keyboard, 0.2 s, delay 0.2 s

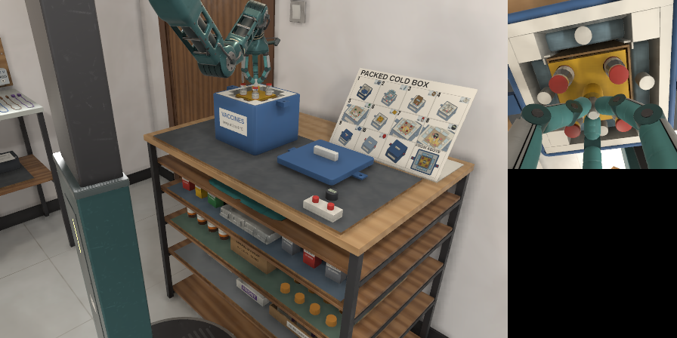R 7 338 1428, 2 100 3, 4 3 -100, 7, tips 0 -11 152, 11 6 152, -12 7 151. Base. Camera 1438, 0 44 90, 100 0 0

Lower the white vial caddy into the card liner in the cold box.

> f24 z2
